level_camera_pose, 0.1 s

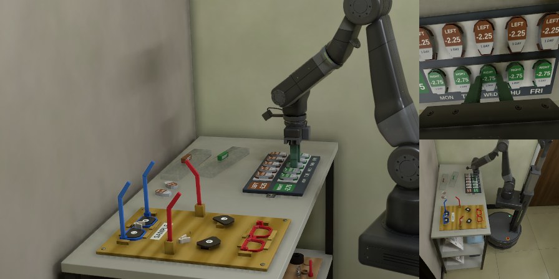R 232 686 2020, 0 100 0, 30 0 95, 27. Base. Camera 720, -1 29 96, 100 4 0
R558672755500600500530500595027 B500500500

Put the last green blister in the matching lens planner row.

R558672755500600500530500595040
